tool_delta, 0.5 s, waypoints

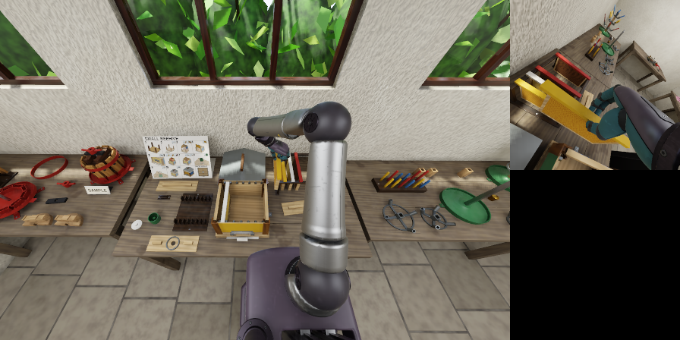R 120 641 572, 0 100 0, 100 0 0, 15, tips 16 31 124, 24 62 125, 6 61 126, -10 43 56, -22 42 51. Base. Head 0 52. Camera 1759, 0 79 61, 100 0 0

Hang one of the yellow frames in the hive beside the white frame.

R425376504500500500485t500517494i499493497m500490495r500500501l500500500 B500500500
